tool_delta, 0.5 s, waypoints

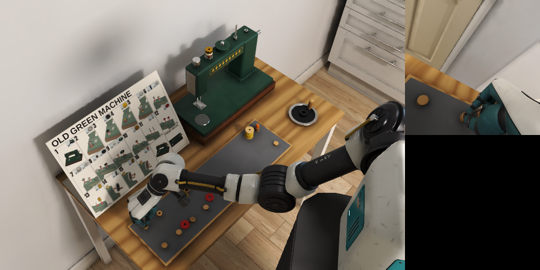R -175 1183 562, -5 100 -4, -82 -7 -57, 0, tips 15 39 124, 16 55 126, 7 43 68, -10 40 60, -21 40 54. Base. Camera 1222, 0 80 61, 100 0 0

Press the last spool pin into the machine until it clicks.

R492498450t501507498i501493497m500501497r500502497l500501498 B500500500
